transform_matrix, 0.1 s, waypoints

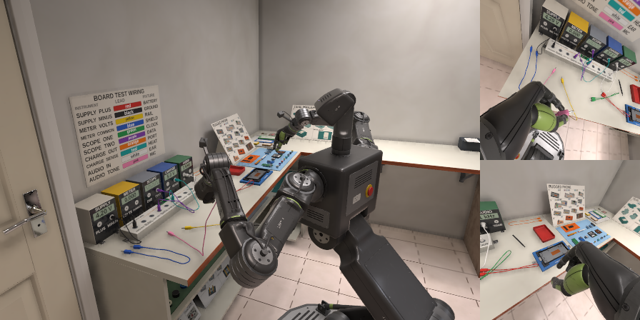R 479 -196 230, 22 34 -91, 86 -51 1, 10, tips 15 29 124, 15 65 126, 6 44 74, -10 41 66, -21 40 59. L 296 335 230, 30 -78 -54, -60 -60 53, 1, tips 15 -35 125, 16 -57 125, 7 -45 62, -10 -43 56, -22 -42 50. Base. Camera -480 920 665, 70 -64 -32, -68 -74 -2
right matrix: 0.464 0.859 0.215 0.479 0.788 -0.511 0.343 -0.196 0.405 0.010 -0.914 0.230; gripper: 0.010; thumb: 0.015 0.029 0.124; index: 0.015 0.065 0.126; middle: 0.006 0.044 0.074; ring: -0.010 0.041 0.066; little: -0.021 0.040 0.059
left matrix: 0.738 -0.604 0.302 0.296 -0.167 -0.597 -0.785 0.335 0.654 0.529 -0.541 0.230; gripper: 0.001; thumb: 0.015 -0.035 0.125; index: 0.016 -0.057 0.125; middle: 0.007 -0.045 0.062; ring: -0.010 -0.043 0.056; little: -0.022 -0.042 0.050
base: 0.000 0.000 0.000

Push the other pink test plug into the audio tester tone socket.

right matrix: 0.469 0.855 0.222 0.480 0.783 -0.519 0.343 -0.196 0.408 0.013 -0.913 0.230; gripper: 0.011; middle: 0.006 0.044 0.073; ring: -0.010 0.041 0.065; little: -0.022 0.040 0.059
left matrix: 0.739 -0.602 0.304 0.298 -0.167 -0.599 -0.783 0.336 0.653 0.528 -0.543 0.223; gripper: 0.000; thumb: 0.016 -0.043 0.123; index: 0.017 -0.048 0.123; ring: -0.011 -0.044 0.055
base: 0.001 0.000 0.000
